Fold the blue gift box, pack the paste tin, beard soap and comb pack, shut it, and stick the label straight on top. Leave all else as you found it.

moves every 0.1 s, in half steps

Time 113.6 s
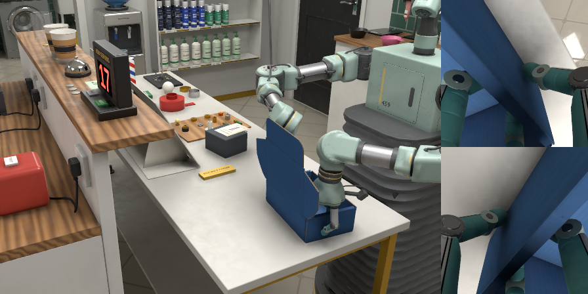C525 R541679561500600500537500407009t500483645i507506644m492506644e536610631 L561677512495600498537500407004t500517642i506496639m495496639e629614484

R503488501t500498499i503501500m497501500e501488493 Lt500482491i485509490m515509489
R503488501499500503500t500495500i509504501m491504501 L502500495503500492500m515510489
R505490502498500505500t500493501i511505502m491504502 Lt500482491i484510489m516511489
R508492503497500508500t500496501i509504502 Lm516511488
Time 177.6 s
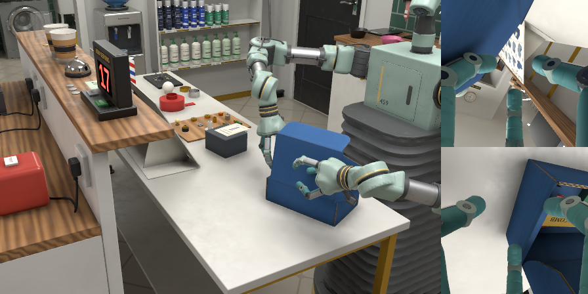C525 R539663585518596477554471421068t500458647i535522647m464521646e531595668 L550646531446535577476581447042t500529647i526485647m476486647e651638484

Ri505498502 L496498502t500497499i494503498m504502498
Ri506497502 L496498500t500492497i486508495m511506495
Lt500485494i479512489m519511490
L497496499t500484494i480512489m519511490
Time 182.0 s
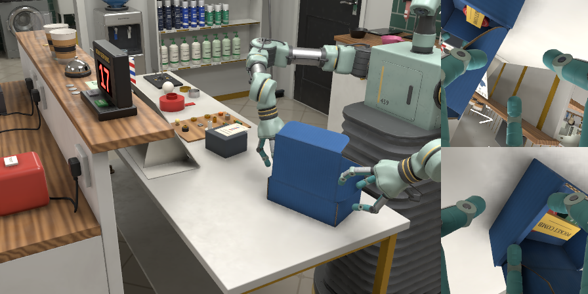C525 R540663582523596482574470440071t500458647i541522647m463521646e531594662 L580648513439560551508569428065t500541647i535480646m465480647e685620477

Ri488496500 L506502559523500527500
L493500558526500528500
Ri488496499 L481496552526500530500i502497501
Ri489497499m500500502 L467492543522500525500
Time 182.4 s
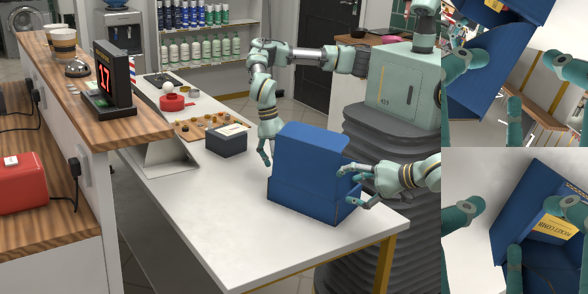C525 R540663582523596481574470440067t500458647i535521646m464521646e531594662 L579648522431543559496578438065t500541647i535482646m465480647e689624478

Ri491497499 L456488535517500519500i500497501m501501500
L451488537510498513500t500496499i494501499m506503498
Ri495498500 L453490543t500491498i488504497m512507497
Ri497499500m498500502 L458494543t500483496i479510493m520511493
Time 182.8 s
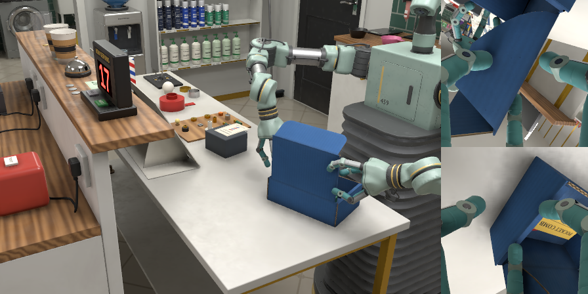C525 R540664581522596481574471440063t500458647i530519646m465521646e531595662 L572646528428534561490581443050t500535645i529485645m472485645e684630479

Ri499499500 L462494538t500483496i478510493m520511493
Ri501500501m497500502 L469498529500500500500t500488497
Ri503500501 L476498524t500496499i492503498m506502499
Ri504501501m496499502 L481498517t500496500i495501500m503501501
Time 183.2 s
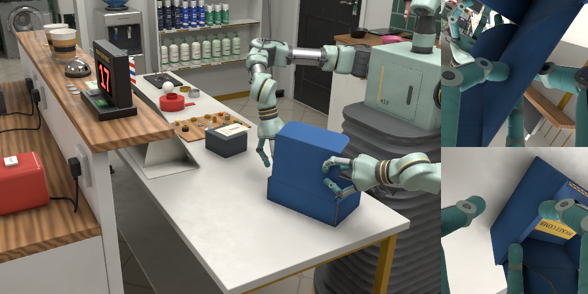C525 R540664581522596480574471440063t500458647i530519646m466521646e531595662 L567646532428534561490582443019t500522642i514493640m487494640e677632479

Ri505501502 L485498511t500498501i499499502m500499503
Ri506501502m495499503 Li499499502
Ri508501502 L495500502t500498501i497500501m502500501
Ri509502502m494499502 L496500500t500498500m502500500
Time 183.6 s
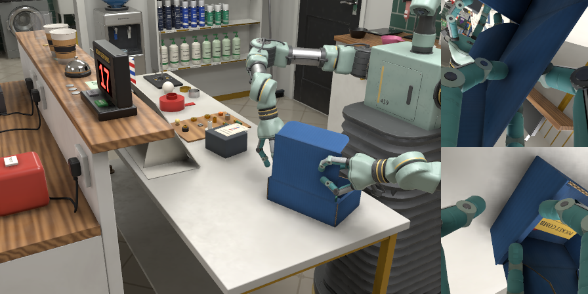C525 R540663581522596480574471440063t500458647i530519646m466521647e531595662 L565646533428534561490582443018t500520644i514492643m487493643e675633479

Ri510502502m493499502 Lt500497499i495502498m504501498
Ri511503502 L497498499t500493497i491505495m508504495
Ri512503502m492499502 L497498497t500491496i489506493m511505494
Ri513503502 Lt500489494i485509490m514507491
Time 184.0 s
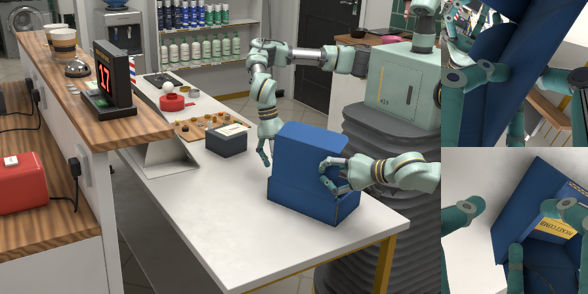C525 R540664581522596480574470440064t500458647i532520646m466522647e531595662 L565646532428534561490582443010t500515642i512493642m490497640e675633479

Ri513503502m491498502 L498498496t500490495i484509490m513506492
Ri513503502 Lt500487494i480511488m516507491
Ri513503502m491498502 L499498498t500487494i480512487
Rm490498502 L499498498t500487494i479513486m515504491
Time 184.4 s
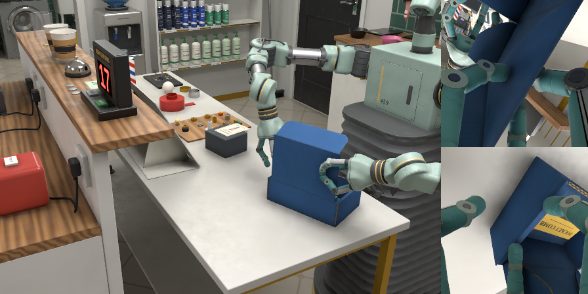C525 R540663581522596481574470440067t500458647i536521646m465521647e531595662 L564646532428534561490581443005t500512642i512493642m494501639e674633480

Lm515505490
L501498502t500493496i485509491m508501495
Rm490498502 L504498505t500504502i499501500m495494504
Rm489498501 L510498502t500513504i510495504m485488507
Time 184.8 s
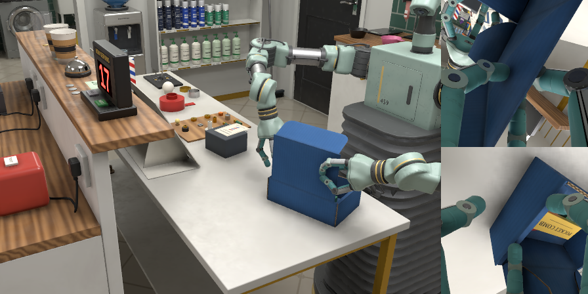C525 R540663581523596481574470440069t500458647i539522647m465521647e531594662 L565646532428534561490581443009t500514643i513493643m491499641e675633479

L514498498t500513504i510494504m484487507
Ri506501501 L525500487t500516504i514492504m484487505
Ri505500502 L537498475m493494502
Ri503500502 L549498463t500506500i510494500m495496500
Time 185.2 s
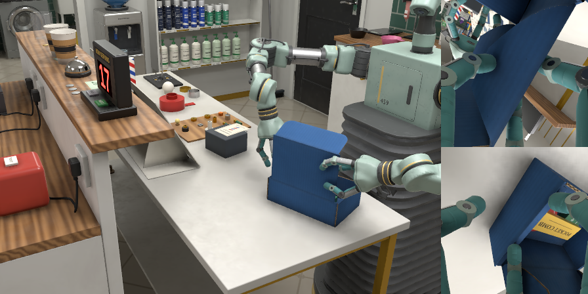C525 R540663582523595481574470440072t500458647i542523647m464521646e531594662 L569646530428534561490581443045t500531648i527484648m475486647e679632479

Ri502499502m490499502 L559498454i507496500m497498500
Ri500499502 L563498450t500501499i506497499m497498500
Ri499499501 L562498453t500501500i500500499
Ri498498501 L546498466i497502499
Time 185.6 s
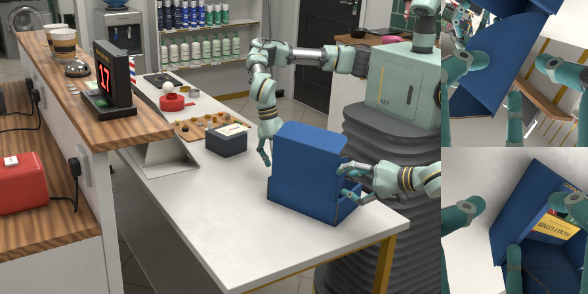C525 R540663582523595481574470440072t500458647i541523647m463520646e531594662 L579646522428534561490581443052t500533647i532481647m472484647e690628479

Ri497498501 Li496502500
Ri496498501
Rm491500502
Ri495497500
Ri494497500
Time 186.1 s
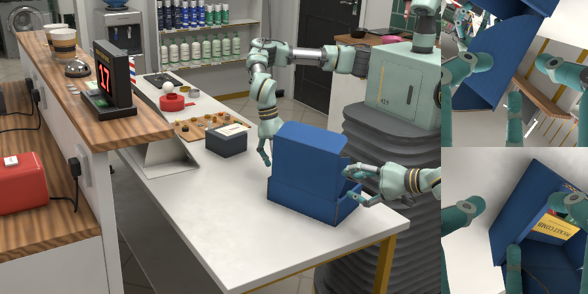C525 R540663582523595481574470440072t500458647i541522647m463520647e531594662 L581646520428534561490581443050t500533647i529483647m472484647e693626479

R498504510504500505500t500509500i492496500m505496501 L500476496494500492500t500505500i504498500m495497500
R494476527505500507500t500513499i489495499m510495500 L500436489484502479500
R490452552508498508500t500513500i489494500m511494500 L500398485472502466500
R488438582509496511500t500513499i489494499m512494499 L494374487464500459500
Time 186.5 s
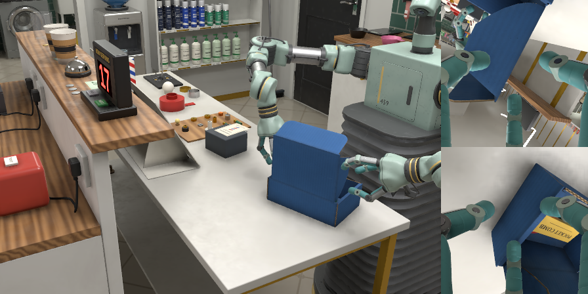C525 R539661584521596484575473440052t500470647i532518647m470516647e531592664 L581639519433544559496578438059t500537647i532481647m468481647e690621478

R488440606511492515500t500508500i489494500m512494500 L486366498461498456500
R488450621512490517500t500505500i489494500m510495500e521446587 L465370520458498455500
R488456626513490519500t500503500i494497500m505498500e526448589 L442382541458498455500
R487458628513490519500i495497500m503498500 L420404566457498453500
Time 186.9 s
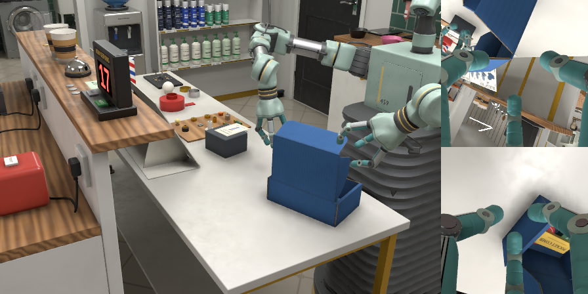C525 R537653602513599490580484442029t500479647i520512647m481511647e534583678 L576620520447570547514562423060t500538647i533481647m467481647e668608475

R487458628514490518500t500503499i497498498m504498498 L405430581457498453500
R487458628514488518500t500501500i499500500m501499500 L397458594457498451500
R490462616514490516500i499500500 L400488595458498455500
R494474581509492511500 L411522585463500462500
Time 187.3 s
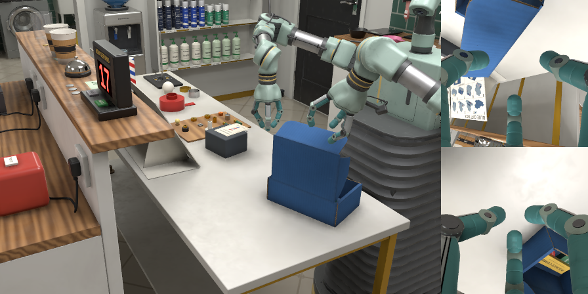C525 R534646623503600498584496446024t500481646i518511646m483510647e540577694 L561612533469591528528537411060t500538647i533481647m467481647e634589484

R499484542505496507500 L430542568471500469500
L457536541
L479520518
hold
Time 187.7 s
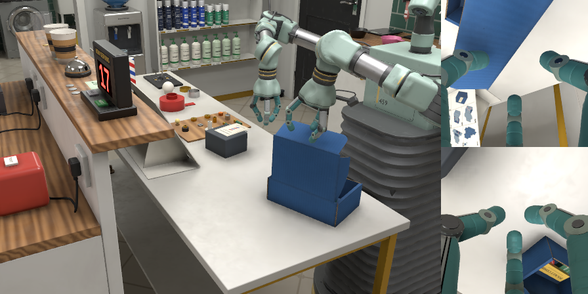C525 R533645629501600500585499448024t500480647i518510646m483510647e542576698 L551618541482597516532521408060t500538647i533481647m467481647e619583495

hold
hold
hold
L503500501500500500500
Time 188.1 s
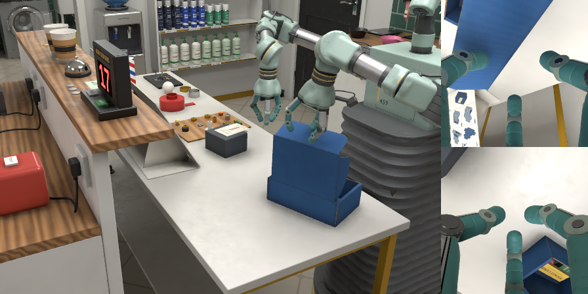C525 R533645628501600500585499448024t500480647i518510646m483510647e542576698 L551618541482597516532521408060t500538647i533481647m467481647e618583495

hold
hold
hold
L511512510497500497500
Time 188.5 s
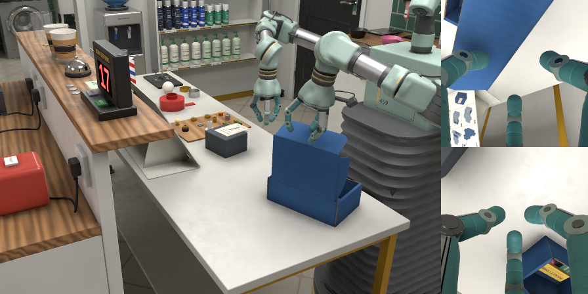C525 R533645628501600500585499448024t500480647i518510646m483510647e542576698 L551619541482597516532521408060t500538647i533481647m467481647e618583495

L520526520494500492500
L527534532491500491500
L531534535492500492500
L528538534492500492500
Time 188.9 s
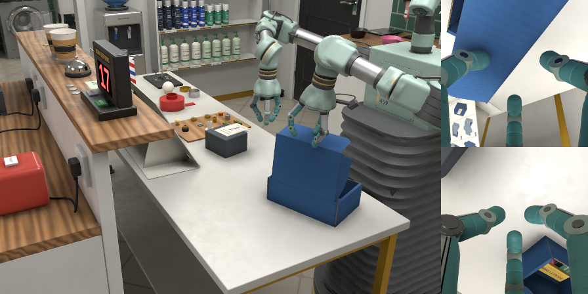C525 R533645628501600500585499448024t500480647i518510646m483510647e542576698 L555624546486598512533516407059t500538647i532481646m467481647e617584496

L523544527491500491500
L514550516490500487500
L504552505489500485500
L499538498491500489500
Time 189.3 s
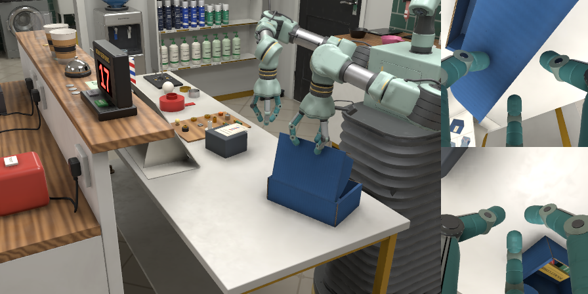C525 R533645628501600500585499448024t500480647i518510646m483510647e542576698 L557632548493600507534509406059t500538647i532481646m467481647e614586499

hold
Li501500501
hold
hold
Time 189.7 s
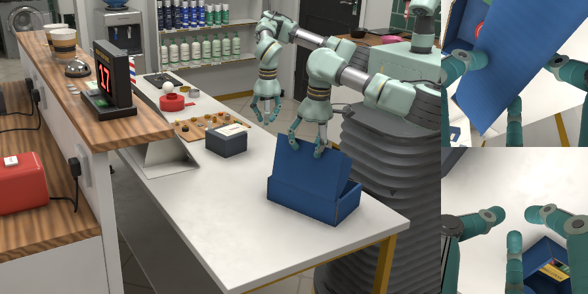C525 R533645628501600500585499448024t500480647i518510646m483510647e542576698 L557634548495600505534506406060t500538647i534480647m467481647e612586500

L513514514494500496500
L523530527490500491500i500501500
L532540538488500492500
L536544541487500499500i499501500
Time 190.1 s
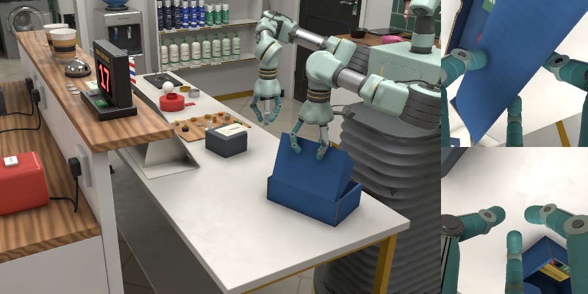C525 R533645628501600500585499448024t500480647i518510646m483510647e542576698 L560638552499600500534500406061t500538647i534480647m467481647e610587502

L535542539481500511500
L534540537474500520500
L533538536468500527500i497502499
L532538534467500530500i496503499m502499500
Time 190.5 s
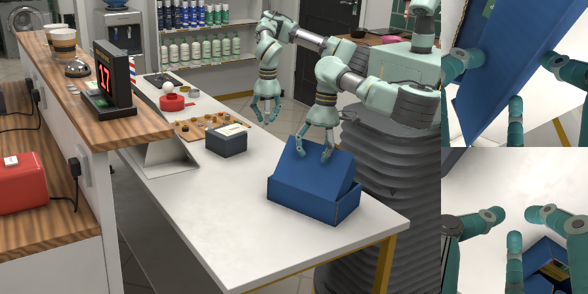C525 R533645628501600500585499448024t500480647i518510646m483510647e542576698 L565644558489598485535490407063t500538647i536479647m465482647e607588505

L529538531465500531500i495503499
R502498499 L528540529465500531500i494504499m503499500
L527546527465500531500i493504499m503498500
L525548526467500530500i492504498m504498499
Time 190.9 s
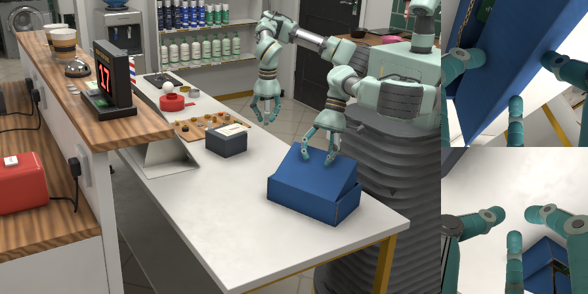C525 R533645628501600500585499448024t500480647i518510646m483510647e542576698 L568651562473590466537478410063t500538647i536480647m465482647e601586513

L519536518477500521500i492504498
Lm505498499
Li493504499
Lm505497500
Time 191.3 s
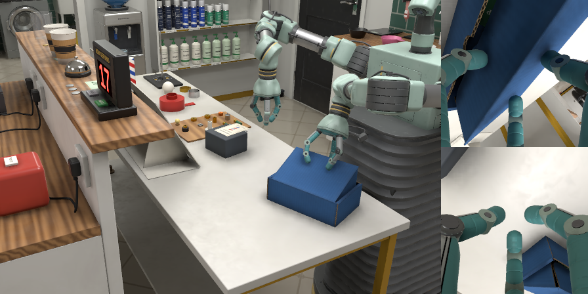C525 R533645628501600500585499448024t500480647i518510646m483510647e542576697 L570655563466585459539473412062t500539647i534481647m465482646e596586520

Li493504499
Lt500498499i492504498m506497499
L505500502507502495500m506497499
L507502506516502486500
L510506507526504480500m507497500
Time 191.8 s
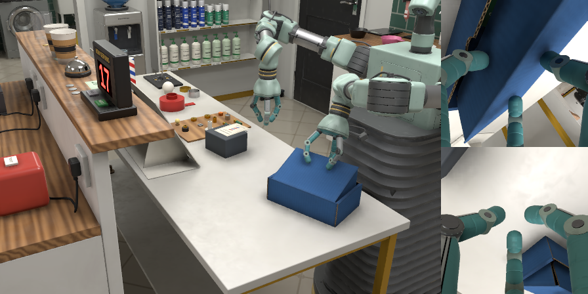C525 R533645628501600500585499448024t500480647i518510646m483510647e542576697 L570655564468587462538475411060t500538646i532481646m465482646e597587519

L510510507532504473500t500499500
L509512505534502472500t500500501
L508514503535502469500i495503499m507497499
L505516502535502469500t500501500i497502500m506498499
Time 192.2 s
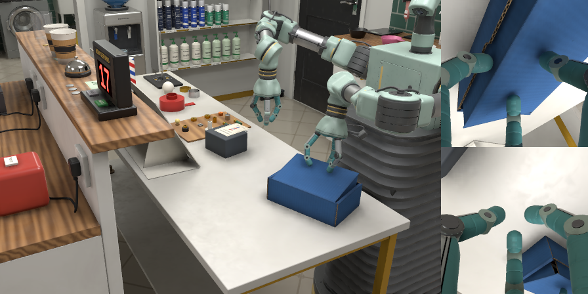C525 R533645628501600500585499448024t500480647i518510646m483510647e542576698 L571657565481596479534486407056t500537647i528483645m468480647e601595511

L505518502535502469500i499501501
L504522500530500474500i504498501m503500500
L504528500525500478500i505497501
L509510491521494488500m501500500
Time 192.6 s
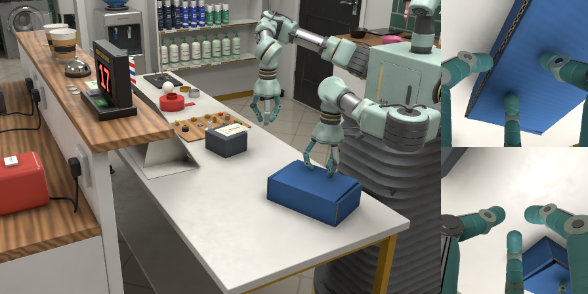C525 R533645628501600500585499448024t500480647i518510646m483510647e542576698 L572661566497600496533497406056t500538646i530483646m471479646e605604506

L518476477522482499500i503498500m500501500
R501506478496502495500t500491500i507504500m493504500 L534458452522470510500m499501500
R497522443491508489500t500483500i514508500m486508500 L548462424524464516500m497502500
R492538407487512480500t500484500i514508500m486508500 L561480405524462516500m496501500
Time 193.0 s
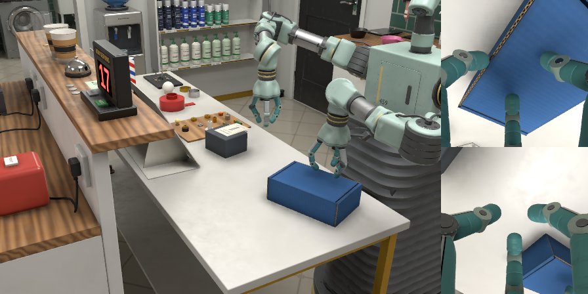C525 R533646626503600498584496447039t500472647i523514646m477513647e541577696 L576657561494600508544510411058t500538646i533481646m470480646e615607496

R489548385482514475500t500490500 L567494394524460516500
R487552377480514474500 L570498391524460516500
R487552377480514474500 L571500392524460516500
R489554380478514475500 L569508398522464516500
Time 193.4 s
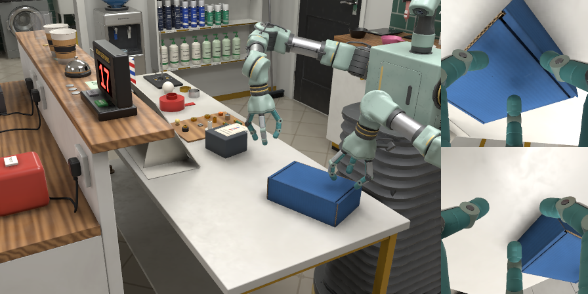C525 R531653609515598489579482442059t500462647i532519646m468518647e535585682 L585656546484597518559524423060t500538646i533481646m467481646e642614481

R491556381478514475500 L564528406519468513500
R504566391481512478500e481566417 L548556426514474511500
R522580405487508486500e487568425 L527584457
R529574432e492556442 L510584483
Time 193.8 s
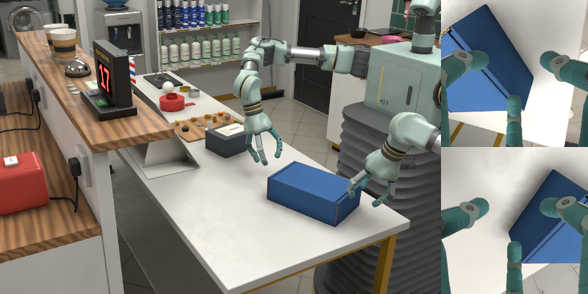C525 R531665588528593477571464439060t500462647i533519646m468519647e531596669 L594664531472593525570537439060t500538646i533481646m467481646e667620476

R525550463497502497500e496540467 L501558497
R511522486e498520481
Re499508494
hold
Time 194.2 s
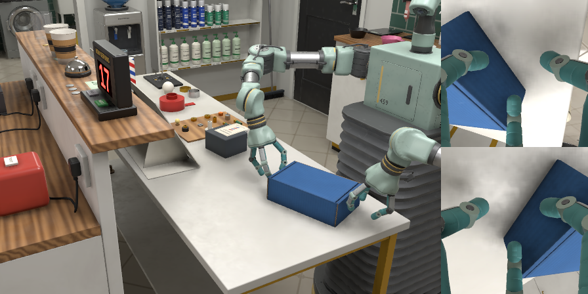C525 R534671583529593476570462439060t500462647i533519646m468519647e531601665 L594671530472593525570538439060t500538646i533481646m467481646e669624477

hold
R507498497 L495498509
R513498490 L489498514
R520498485 L484498518500498500500
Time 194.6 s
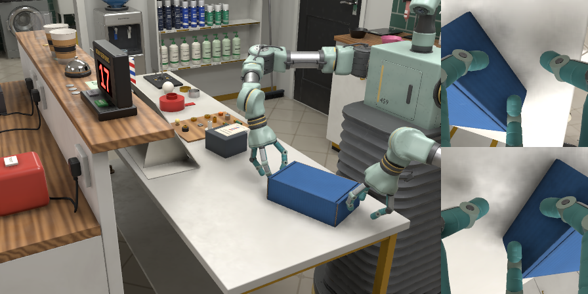C525 R535671582529593475570462439060t500462647i533519646m468519647e531601664 L594671531472593525570538439060t500538646i533481646m467481646e668624477

R518498486 L480498520
R510498493500504500500 L472498510500504500500
R500496504500510500500 L462496499500512500500
R493498514500516500500 L455496492500518500500
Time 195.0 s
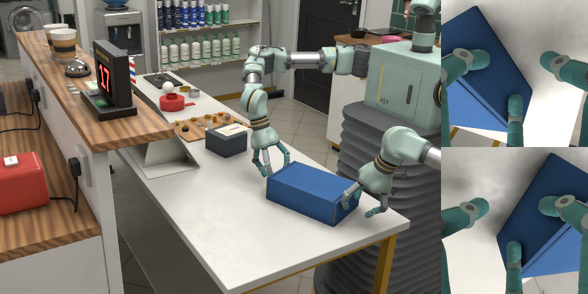C525 R536671580528593475569462438059t500462647i533517646m468518647e531601663 L590672532472593525569538438059t500538646i533483646m467483646e663625478

R489498516500518500500 L449498489500520500500m500497501
R488498518500518500500i499504501m499502500 L448498490500520500500i499497501
R488498518500518500500m499503500 L448498490500520500500i499496501m499495501
R489498516500520500500i499505501 L446498491500520500500
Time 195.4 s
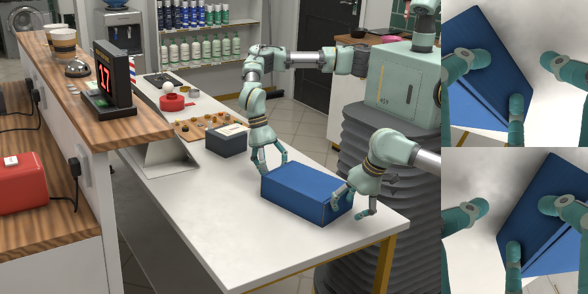C525 R534671583526593472562462431059t500462647i533516647m467517647e531601667 L582672530475593528562538432058t500538646i533484647m468484646e657625479

R489498516500520500500i499505500m499504500 L446498491498518501500i499495500m499494500
R489498516500520500500i499505500 L447498493498520501500m499493500
R491498515500518500500i499506500 L449498494498518501500i499494500
Rm500504500 L463496496500514500500m499493501
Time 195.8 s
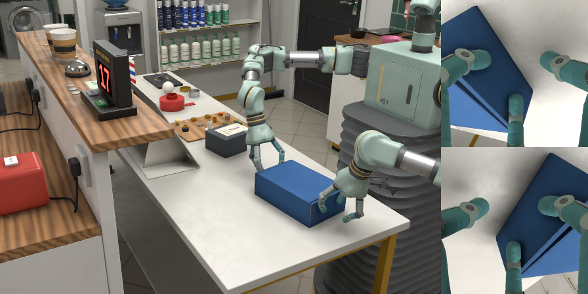C525 R531671586523593470554462425059t500462647i533517647m467518647e531601671 L574672528478593531555538426058t500538646i532483646m467483646e650624480

R500498504i499507500m500504500 L478496501i500494501m500493501
Rm500504500 Lm500493501
R505498498501502502500i499507500m500505500 Lm500493500
Li500494500
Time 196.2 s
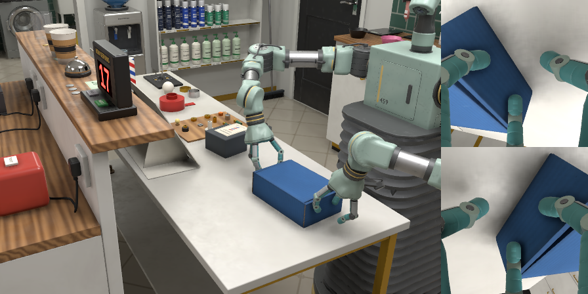C525 R531671587522592469552462424060t500462647i533518647m467518646e531602673 L571672527479593531553538424059t500538646i532482647m466482647e648624481

hold
R505498498500500500500i499507500 Li501494500m501493500
hold
Ri499508500 Li501493500m501493500
Rm501505500
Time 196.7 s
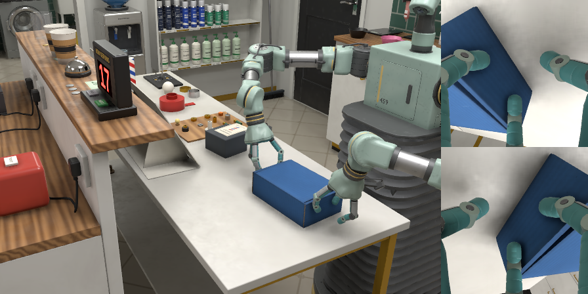C525 R531671587522592469552462424060t500462647i533518647m467519646e531602673 L571672527479593531553538424060t500538646i532482647m467481647e648624481

R500484515497502499500t500509500i492498500m507498500 L505484498
R492462547490506498500t500512500i489495500m510495500 L514460483
R488442582482512493500t500512500i489494500m510494500 L516436476502502504500t500496500i496502500m504502500
R489432608474518490500t500511500i490493500m510494500 L505420481507500506500i497506500m503506500
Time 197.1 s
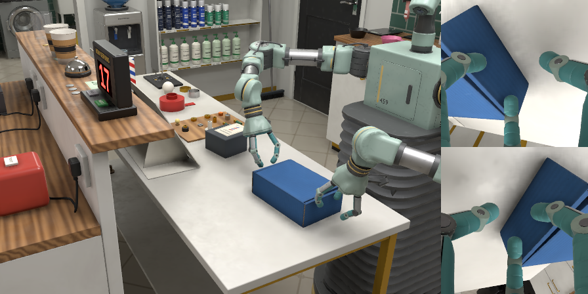C525 R529666594523590462548456424037t500474647i522513647m476514647e533601681 L573666524478592532552539424058t500536646i531479647m469478647e650621480

R496432620468520486500t500505500i496497500m504497500 L484422494516500512500t500496501
R498436625462522484500t500504500i496497500m504497500 L465436500529500520500t500498500i498504499m502504499
R498444630461522482500t500502499i497498499m502499499 L453452503540500526500t500491497i489507496m511507496
R495452631460524483500t500506498i493496497m507496497 L448464506546500530500t500497499i496503499m504503499
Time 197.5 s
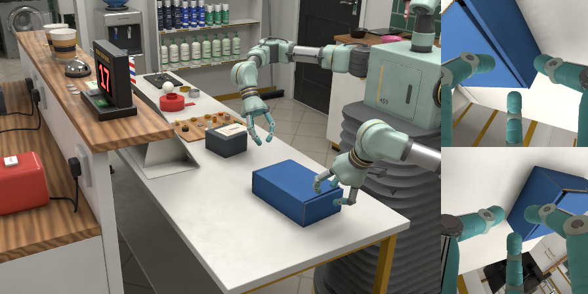C525 R528656614524578442534437430025t500480646i517510646m481511646e543603708 L567656525469583546547556432041t500529645i525486645m476486645e652621479

R493460632460524483500t500502499i498499499m502499499 L454472505541500528500t500493499i492505498m508505498
R492466635462524484500t500503499i496497498m504498499 Lt500504502i504498502m496498502e502524504
R488472636462522484500t500497501i503502502m499501502 L487490501
R484478638462522484500 Li505497502
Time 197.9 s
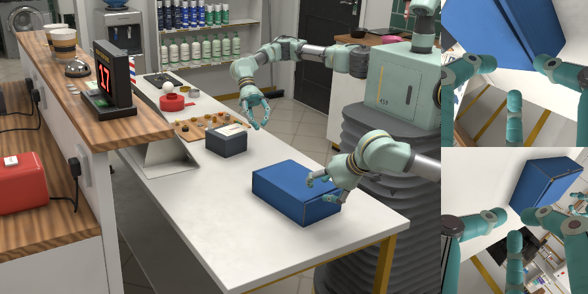C525 R526650635522561424519421442021t500482646i515509646m484510646e560605728 L562653525462572557541569441045t500531647i526485646m474485646e652625480

R480482638462522484500
R479488636463522486500
R476492635465520485500
R476494633466520487500
